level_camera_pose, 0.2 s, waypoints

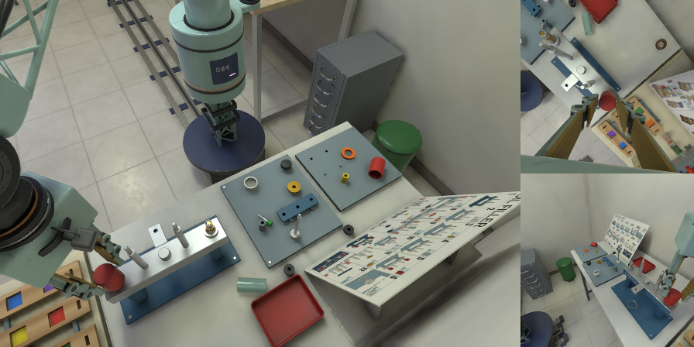R -295 570 159, 0 100 0, -34 0 -94, 47. Base. Camera 764, 0 83 56, 100 0 0
R426642290500600500466500406047 B500500500

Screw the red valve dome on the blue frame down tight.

R426642290500600500466500406034
